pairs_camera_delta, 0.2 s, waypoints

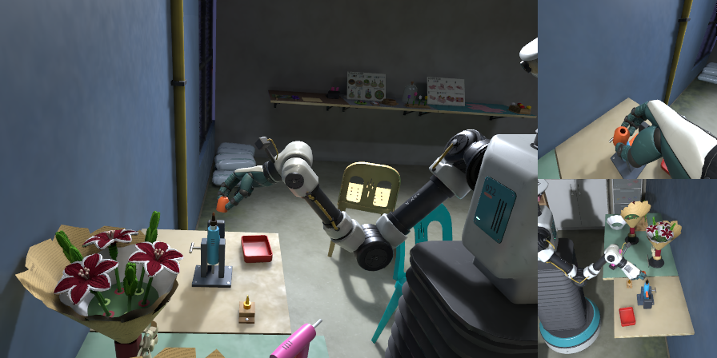R -112 62 967, -60 80 -5, -54 -36 76, 22, tips 18 28 124, 23 67 125, 6 62 124, -10 44 56, -22 42 51. Base. Camera 697, 7 -92 -39

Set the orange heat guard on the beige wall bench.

position x=+39 y=+54 z=+13 rotation rx=+0.4 ry=-4.3 rz=-3.8 grip=-15 thumb thumb_x=+0 thumb_y=+12 thumb_z=-3 index index_x=-1 index_y=-10 index_z=-3 middle middle_x=+0 middle_y=-4 middle_z=-2 ring ring_x=+0 ring_y=+0 ring_z=+0 little little_x=+0 little_y=+0 little_z=+0 | base forward=+0 left=+0 turn_left=+0.0
